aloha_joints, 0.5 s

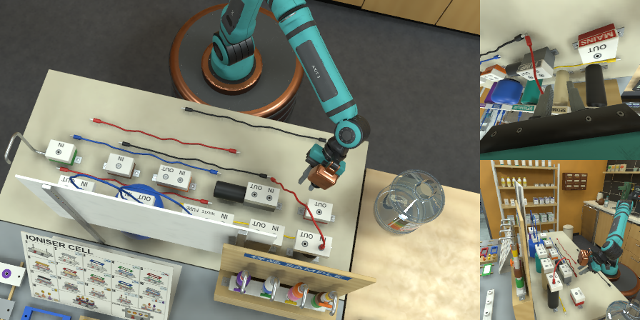R joints -55 6 101 -43 68 68, 567 476 939, 61 -23 -76, 5 97 -25, 27. Base. Camera 1116 418 2494, -32 -10 -94, -43 90 5
[-0.958, 0.097, 1.768, -0.749, 1.179, 1.189, 0.25, 0.000, 0.000, 0.000]

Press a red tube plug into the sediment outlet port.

[-0.940, 0.066, 1.884, -0.561, 1.354, 1.086, 0.25, 0.000, 0.000, 0.000]
